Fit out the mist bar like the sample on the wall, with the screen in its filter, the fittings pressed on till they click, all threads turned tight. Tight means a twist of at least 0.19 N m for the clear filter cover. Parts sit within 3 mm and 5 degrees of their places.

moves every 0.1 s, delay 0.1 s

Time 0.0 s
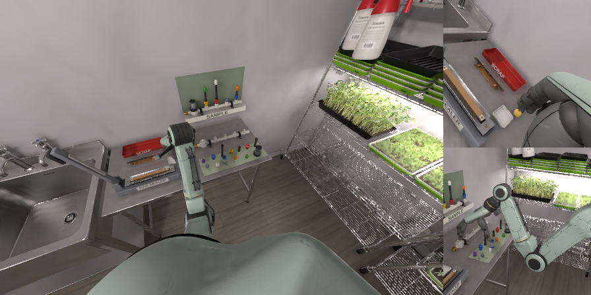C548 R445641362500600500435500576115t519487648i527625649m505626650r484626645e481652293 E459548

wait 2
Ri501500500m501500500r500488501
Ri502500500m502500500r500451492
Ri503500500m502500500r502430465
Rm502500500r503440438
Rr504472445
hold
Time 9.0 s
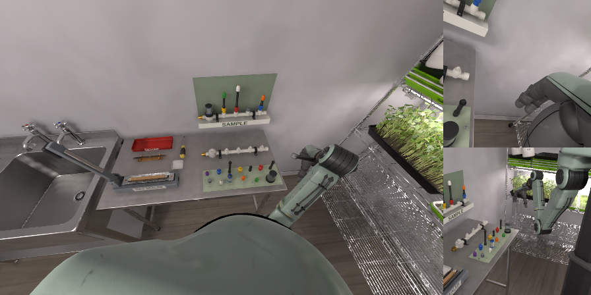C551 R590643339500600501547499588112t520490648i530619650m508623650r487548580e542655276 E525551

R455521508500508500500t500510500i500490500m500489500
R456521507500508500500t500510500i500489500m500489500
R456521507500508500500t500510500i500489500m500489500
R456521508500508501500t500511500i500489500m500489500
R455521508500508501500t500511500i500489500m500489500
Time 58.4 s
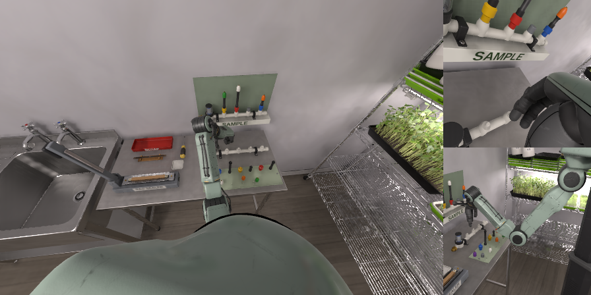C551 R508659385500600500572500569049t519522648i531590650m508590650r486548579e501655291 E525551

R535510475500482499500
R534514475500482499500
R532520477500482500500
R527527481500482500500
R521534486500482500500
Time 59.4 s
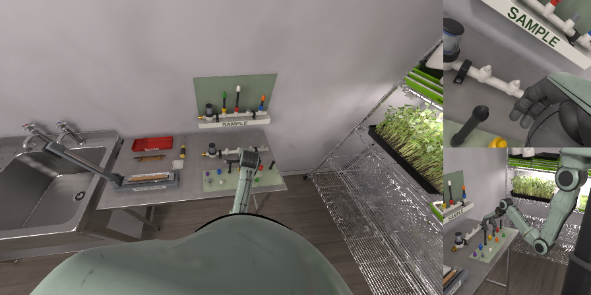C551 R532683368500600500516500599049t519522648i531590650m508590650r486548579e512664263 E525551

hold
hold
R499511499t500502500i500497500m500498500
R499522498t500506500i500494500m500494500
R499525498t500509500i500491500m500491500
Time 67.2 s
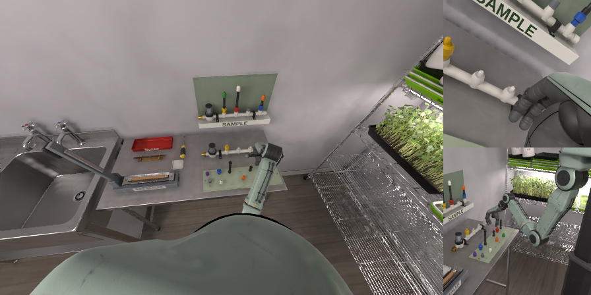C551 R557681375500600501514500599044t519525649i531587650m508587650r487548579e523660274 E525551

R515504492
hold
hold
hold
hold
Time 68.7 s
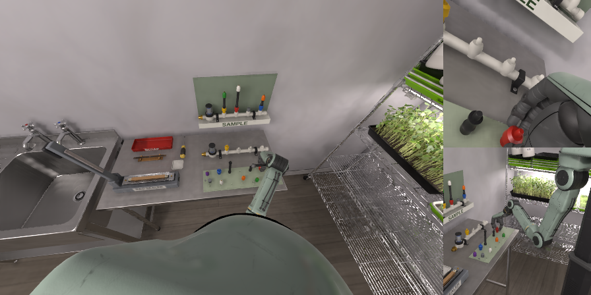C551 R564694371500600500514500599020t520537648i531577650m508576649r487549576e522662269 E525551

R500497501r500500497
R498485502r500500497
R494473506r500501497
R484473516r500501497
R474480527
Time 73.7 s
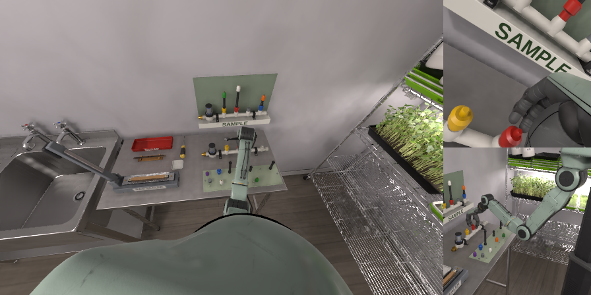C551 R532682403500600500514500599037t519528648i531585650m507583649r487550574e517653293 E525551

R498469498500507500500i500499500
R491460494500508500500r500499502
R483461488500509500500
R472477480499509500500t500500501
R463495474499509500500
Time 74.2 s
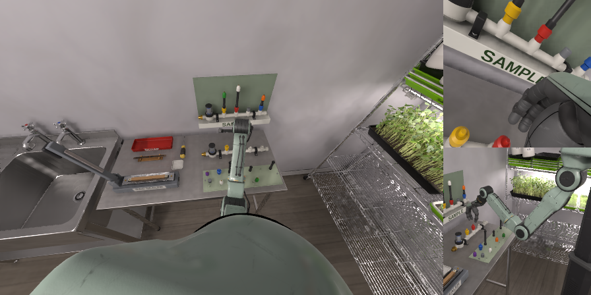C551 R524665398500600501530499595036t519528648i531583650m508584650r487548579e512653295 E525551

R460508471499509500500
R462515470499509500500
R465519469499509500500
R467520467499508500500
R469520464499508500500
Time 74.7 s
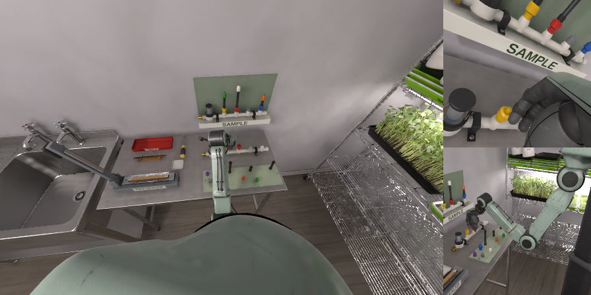C551 R506671384500600501544499590036t519528649i531583650m508583650r487548579e504659283 E525551

R472519462499509500500
R475518461499509500500
R477518459499508500500
R478519458499508500500
R480519460499509501500
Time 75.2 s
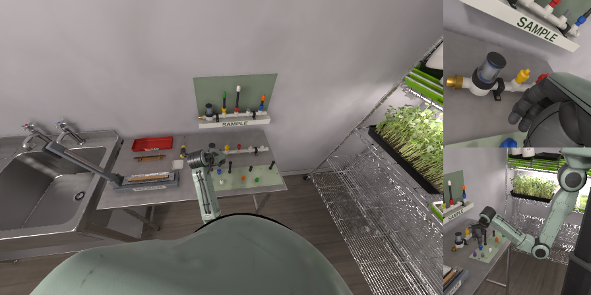C551 R492681362501600501558499581036t519528649i531583650m508583650r487548579e501664264 E525551

R485520470499509501500
R491521481499508500500
R496515492499505500500
hold
R500500500
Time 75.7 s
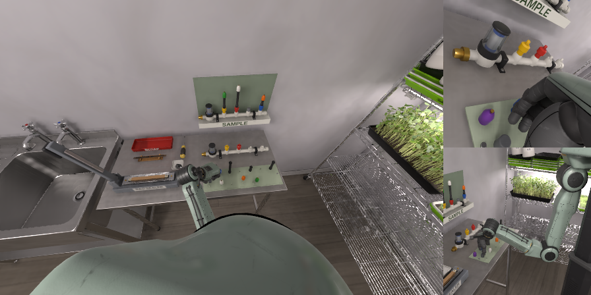C551 R486690350500600500569499573036t519528649i531583650m508583650r487548579e503666253 E525551

hold
hold
hold
R499513500t500505500i500497501m500496500
R499523500t500508499i500494500m500492499
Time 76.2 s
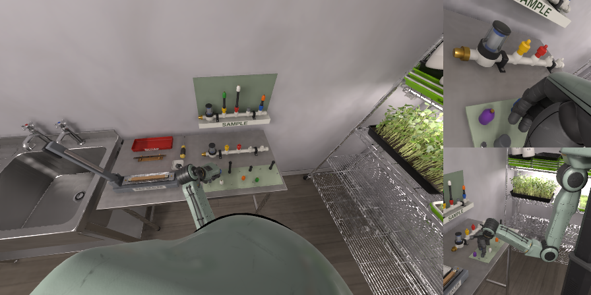C551 R486691350500600500569500573036t519528649i531583650m508583650r487548579e503666254 E525551

R500517500t500511500i500491500m500489500
Rt500511500i500489500m500489500
Rt500506500i500495500m500495500
R500500500t500499500i500497500
Rt501505498i499498499m500498499
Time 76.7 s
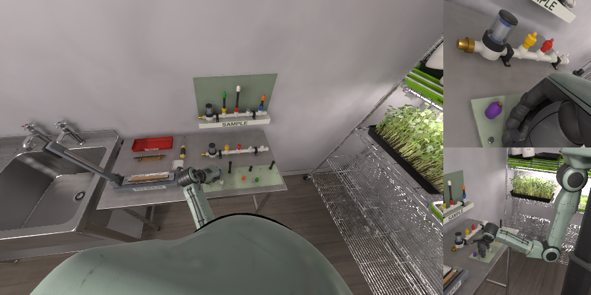C551 R485696350500600500569500573015t519539649i531573651m508572650r487548579e503666252 E525551

Rt501510497i499495498m499495498r500500497
Rt501514496i499494498m499494498r500500496
Rm500494497
R500497500500499500500i499493498r500500497
R501483501500496500500r500500497
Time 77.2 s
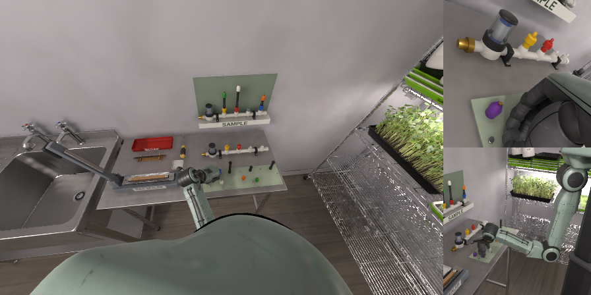C551 R485696350500600500569500573012t519540648i531573650m508570650r487548575e503666252 E525551

R503467504500492500500r500500497
R510459512500491500500m499495498r500501497
R517460521500491500500t501513496r500501497
R524470531500490500500
R529481537500490500500r500501497
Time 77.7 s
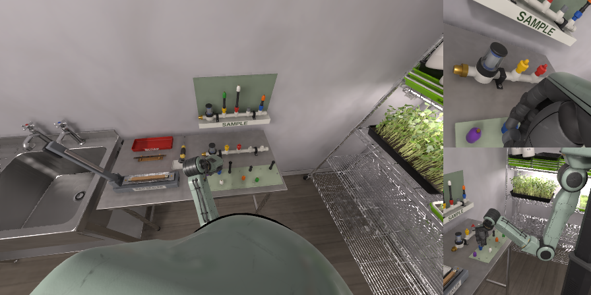C551 R493677359500600500555500583012t519540648i531573650m508570649r487549570e502665262 E525551

R532488540500491500500
R533492540501491500500
R534494539501490500500r500502499
R536494537501490500500
R539493535501491500500
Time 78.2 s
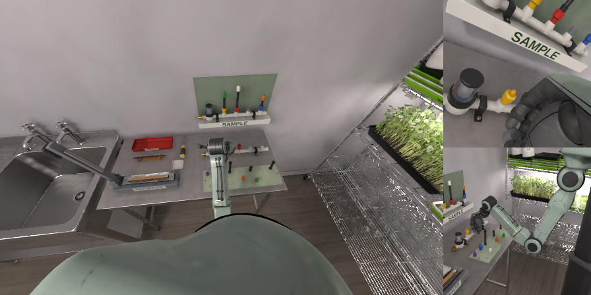C551 R511673380500600499538501592012t519541648i531573650m508570649r487552568e506660278 E525551

R541493533501491499500
R542494531501491499500
R543494528501491500500
R544494526501491500500
R545496526501491500500
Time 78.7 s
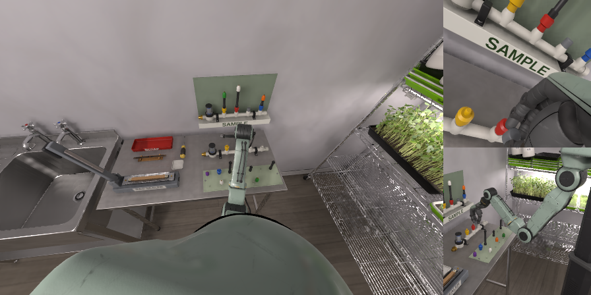C551 R532669395500600499523500597012t519541648i531573650m508570649r487552568e515655290 E525551

R543505524501491500500
R539515521501491500500
R526524514500491500500
R512528507501491500500
R502520502
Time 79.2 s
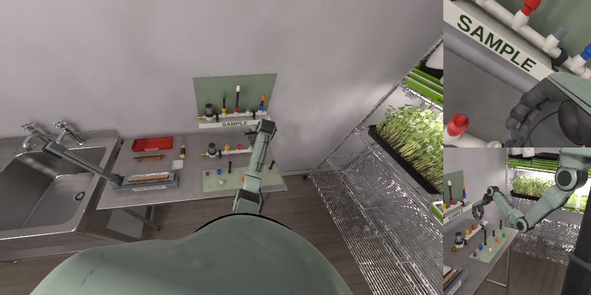C551 R552677406500600500504500600012t519541648i531573650m508570649r487552568e527647299 E525551

hold
R498501500500500500500
hold
Ri498492497
R500501500t502515496i498490497m500494498
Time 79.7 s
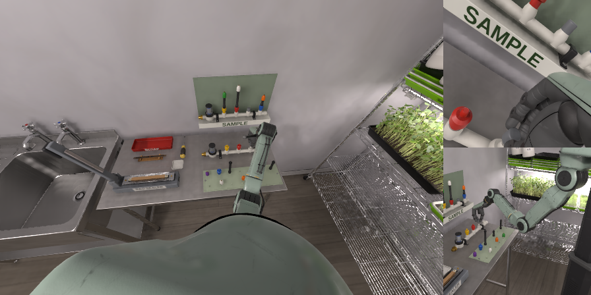C551 R551679406500600500502500600012t519541648i531573650m508570649r487552568e528648299 E525551

R500505498t503527490i497485494m500488495r500499501
R500509497t505535484i497481492m499484492
R500510498t505535484i497480492
R500510500t505535484m499484492r500501499
R500510500i495478491m500487494
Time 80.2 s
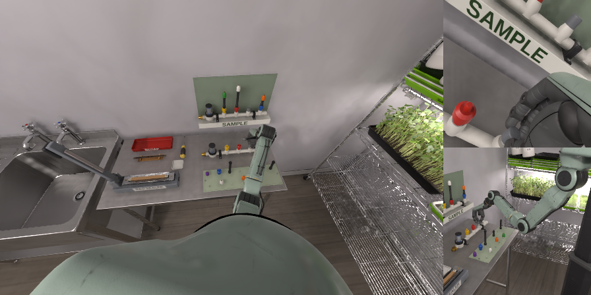C551 R552683406500600500503500600008t520543648i533573650m507567648r487551568e527649298 E525551

R500511499t504533485
R499515499
R498514500
R498515499
R498517500m499489495
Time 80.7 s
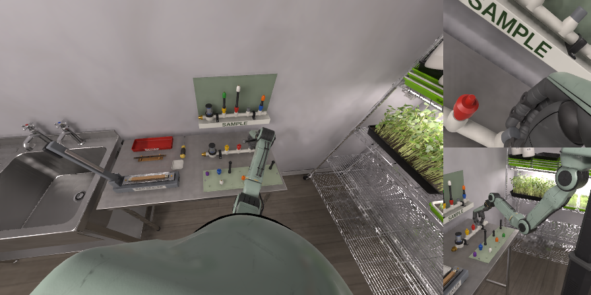C551 R552686406500600501503499600008t520542648i532573650m508566648r487552567e527650298 E525551

R498517500t504535485i496480493m499487494
R498517500
hold
hold
R498510500
R498504500
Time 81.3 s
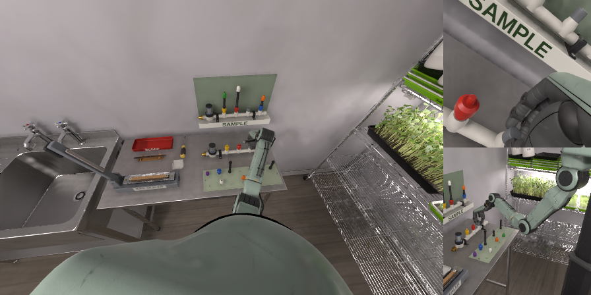C551 R552686407500600502503498600008t519542648i531573650m507565648r487552567e527650298 E525551

R498501500
R498498500
hold
Rt504532485
Rt504531486i496481493m500488493
hold
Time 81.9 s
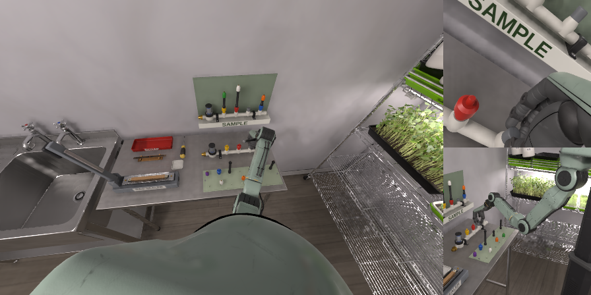C551 R552685405500600500503500600008t519542648i531574650m507566648r487552567e527650297 E525551

Rt503523491i497486495m500491495
Rt501508498i499495499m500497499
Rt500499500i501500500m500500501
Ri500501500m500501500
R499499500
Rt500500499i499501499m500501499
Rt500498500i500503500m500503500
Rt500493500i500506500m500509501r500498503
Rt500490501i499509500m501515501r500497507
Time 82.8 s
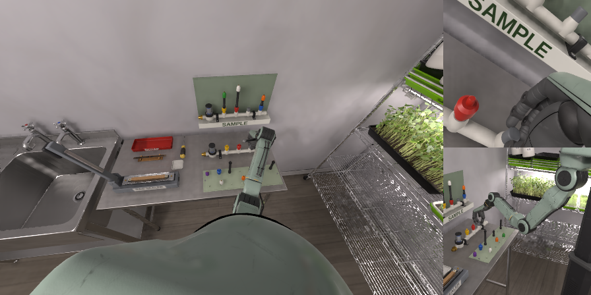C551 R552685405500600500503500600014t519540648i531576650m507568648r487552567e527649297 E525551

Rt500489500i499509499m502519500r500497508
Rt500491500i499508499m501512500r500498507
Ri500503500m501505501r500499505
Rr500500504
hold
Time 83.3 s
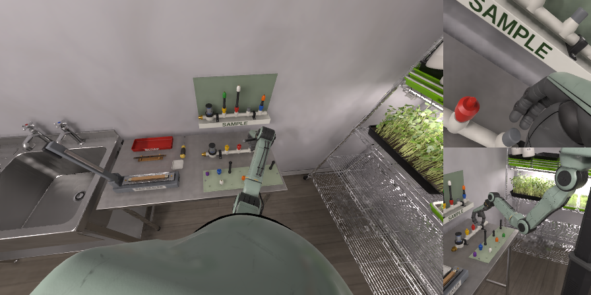C551 R552685405500600500503500600043t519526648i531588650m508588649r487548577e527649297 E525551

R499497499m500499500
R496482497500499500500
R491467493500498500500
R480465484500498500500
R469471475500498500500
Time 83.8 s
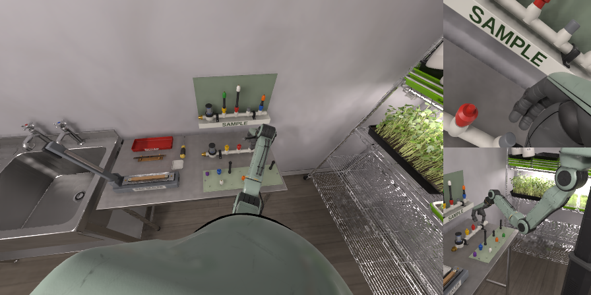C551 R550678404500600500501500600043t519525648i531587650m508587650r487548580e527649297 E525551

R461480469499498500500
R458486466499497500500
R458489465
R458490466499498501500
R457491466499497501500
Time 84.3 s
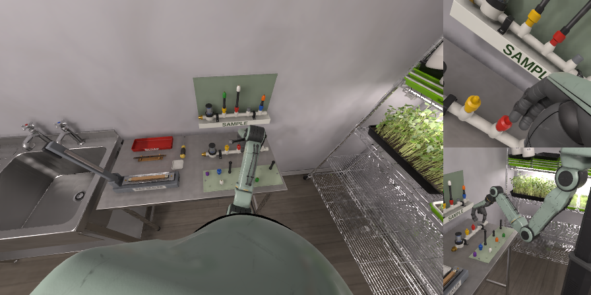C551 R528666386501600501497499600043t519525648i531587650m508587650r487548580e516658285 E525551

R457493465
R457501465498498500500
R459511467498498500500
R467527473499498501500
R476540481499497501500
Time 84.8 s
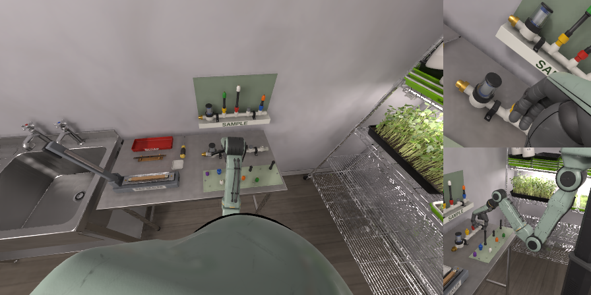C551 R505667368501600501494499600043t519525648i531587650m508587650r487548580e508663268 E525551

R486542489
R495535495500498501500
R499521499
hold
hold
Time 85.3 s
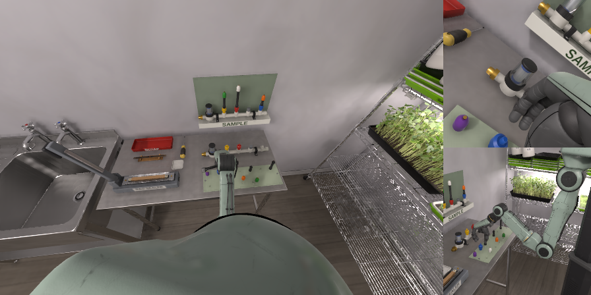C551 R500684364500600500490500600043t519525648i531587650m508587650r487548580e507665258 E525551

hold
hold
R499511500t500501500i500498500m500498500
R498522500t500505500i500494500m500494500
R498525500t500508500i500491500m500491500
R499520500t500510500i500490500m500489500
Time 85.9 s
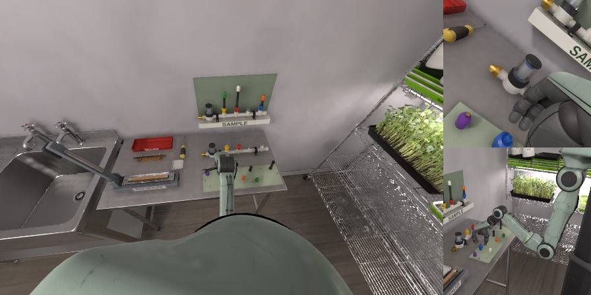C551 R499690364500600500490500600036t519528648i531584650m508583650r487548580e507666255 E525551

R500511500t500510500i500494500m500494500
Rt500508501i500494500m500494500
Rt500500499i500498499m500498499
Rt501505498i499495499m500495498r500500498
R500502500t502512496i499493498m499493497r500500496
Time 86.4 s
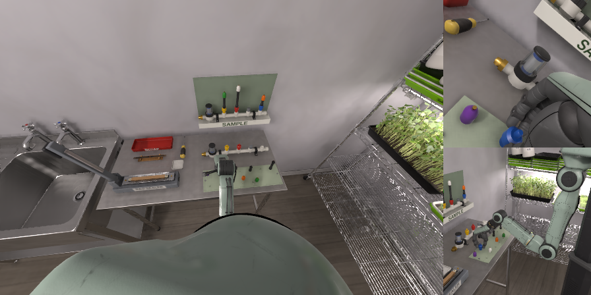C551 R499693364500600500490500600022t519535650i531576650m508576651r487548580e507666254 E525551

Rt502514496
R500497500t502516496i499492498m499492497r500500496
R500482500r500500497
R501465500t501515496r500500497
R502453502r500501497
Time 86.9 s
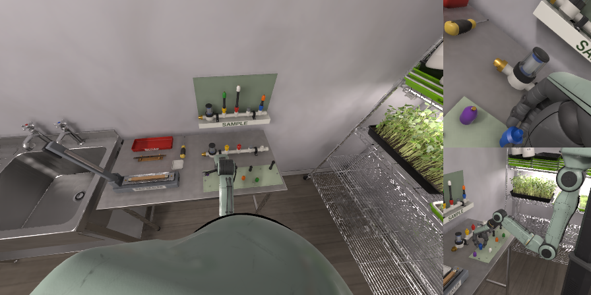C551 R499689364500600500490500600019t520536648i531575650m507574650r487549574e507666256 E525551

R504449505
R512452512r500501497
R522460521
R532476530r500501497
R537491535
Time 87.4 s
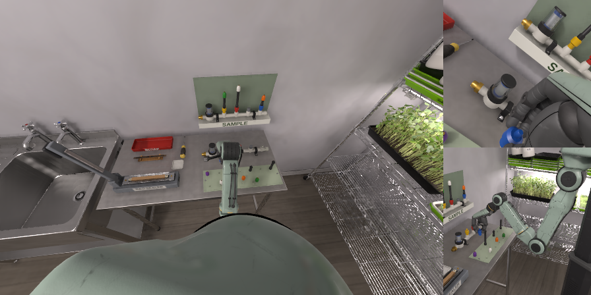C551 R506665371500600501490499600019t519536648i531575650m507574650r487550570e510661277 E525551

R540501535
R540507534m500493498r500501499
R541510532
R543510530
R545510528
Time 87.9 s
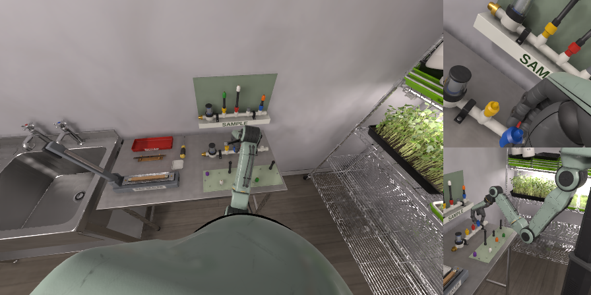C551 R528667389499600499490501599019t519536648i531575650m508574650r487551567e520654291 E525551

R546511525
R548511522
R549510520
R549510519
R548510518
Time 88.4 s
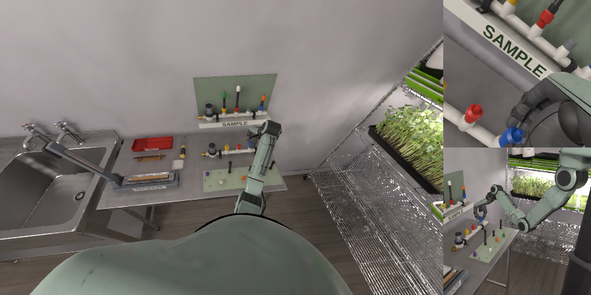C551 R552672401499600499490501599019t519536648i531575650m508574650r487551567e530648298 E525551

R542509515
R533507512
R518504506
hold
R500500500
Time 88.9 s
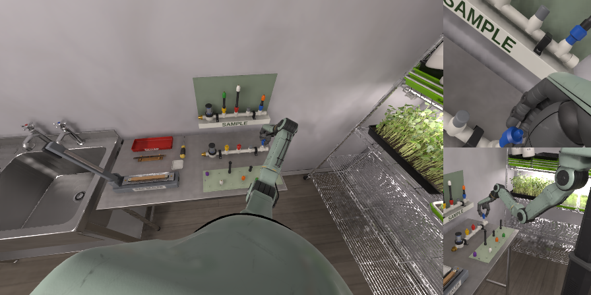C551 R571676408499600500490500599019t519536648i531575650m508574650r487551567e540639305 E525551

hold
R500501500t501518494i498490496m500491496
R499506501t502530489i497484494m500486493r500500501
R499510501t503535486i497481493m499483492
R499510500t504536485m499483492
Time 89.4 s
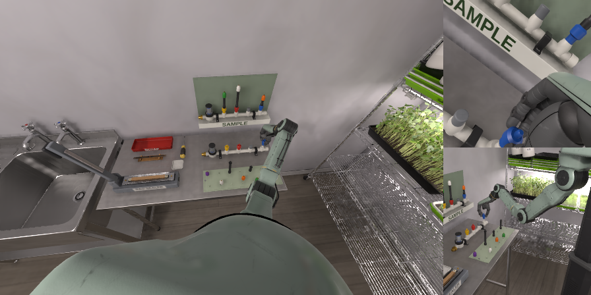C551 R571678408500600500490500600018t519536648i531574650m508573650r487551568e540640305 E525551

R499509500i497481493
R500509500t504535486r500500499
R500511499
R500513499
R500516500
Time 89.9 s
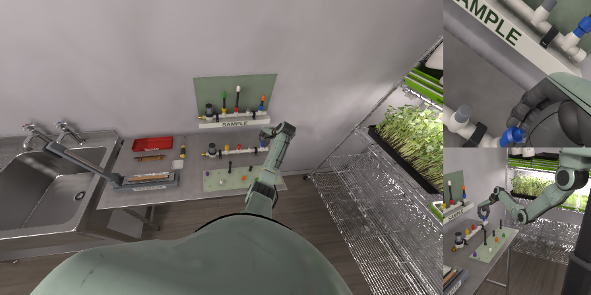C551 R571682408500600500490500600018t519537648i531574650m508573650r487551568e540640304 E525551

R500519500
R500519500t505535486m499482492
R500517500
R500517500
hold
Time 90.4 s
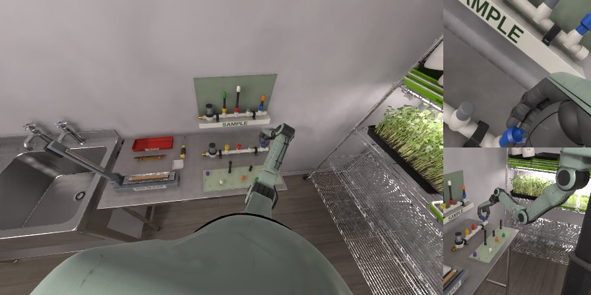C551 R572683409500600502490499599018t519536648i531574650m508573649r487551567e540641305 E525551

hold
R500510500
R500504500
R500500500499500500500
R500498500
R500498500
